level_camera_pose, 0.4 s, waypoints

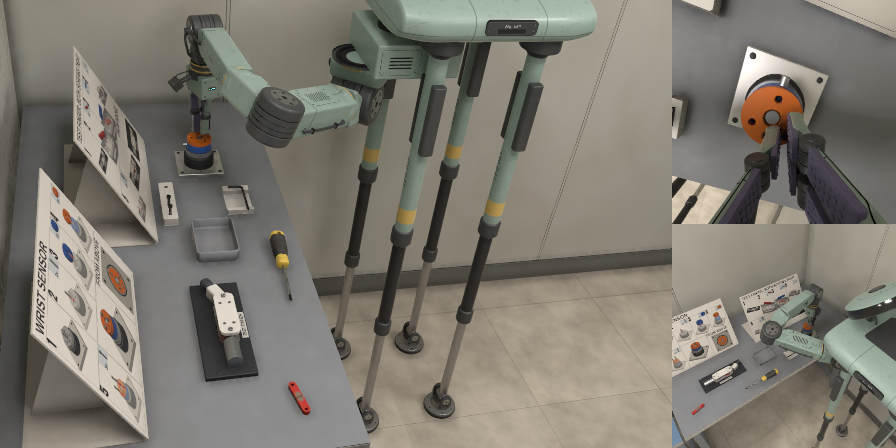R -211 973 1683, 0 100 0, -56 0 83, 5. Base. Camera 1075, 7 59 81, 99 -11 0
R447743671500600500444500583005 B500500500

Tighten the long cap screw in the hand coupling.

R447743670500600500537500593007
